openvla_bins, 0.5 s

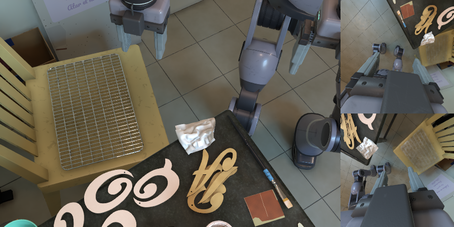R -52 -130 739, 0 52 85, -96 -23 14, 58. L 250 -69 603, 1 49 87, -97 -21 14, 94. Camera 1515, -1 -49 -87

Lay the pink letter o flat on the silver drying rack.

94 166 169 83 124 159 88 128 128 128 128 128 128 255
